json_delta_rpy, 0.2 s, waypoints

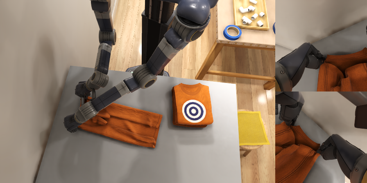R 436 -166 813, 1 -2 -100, 47 -88 2, 0, tips 12 48 121, 21 43 123, 1 53 127, -12 47 122, -28 49 110. L 588 -125 811, 1 -2 -100, -66 75 -2, 0, tips 12 -42 123, 21 -47 124, 4 -53 127, -12 -47 121, -28 -49 109. Base. Camera 648 311 1890, -33 -20 -92, -49 87 -1

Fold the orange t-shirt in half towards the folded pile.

{"right": {"position": {"x": 1.3, "y": -5.2, "z": 13.3}, "rotation": {"roll": -1.2, "pitch": -0.1, "yaw": 0.0}, "thumb": {"thumb_x": 9.4, "thumb_y": 33.1, "thumb_z": -22.5}, "index": {"index_x": -2.8, "index_y": -18.3, "index_z": -11.1}, "middle": {"middle_x": 4.7, "middle_y": -17.4, "middle_z": -9.5}, "ring": {"ring_x": 0.0, "ring_y": -0.1, "ring_z": 0.0}, "little": {"little_x": 0.1, "little_y": 0.0, "little_z": 0.0}}, "left": {"position": {"x": 1.1, "y": -4.4, "z": 13.9}, "rotation": {"roll": -1.2, "pitch": -0.2, "yaw": 0.0}, "thumb": {"thumb_x": 9.5, "thumb_y": -39.5, "thumb_z": -25.3}, "index": {"index_x": -3.4, "index_y": 21.9, "index_z": -12.4}, "middle": {"middle_x": 1.5, "middle_y": 16.3, "middle_z": -8.5}, "ring": {"ring_x": 0.0, "ring_y": -0.9, "ring_z": 0.0}, "little": {"little_x": 0.1, "little_y": 0.0, "little_z": 0.0}}, "base": {"forward": -0.1, "left": 0.0, "turn_left": 0.0}}
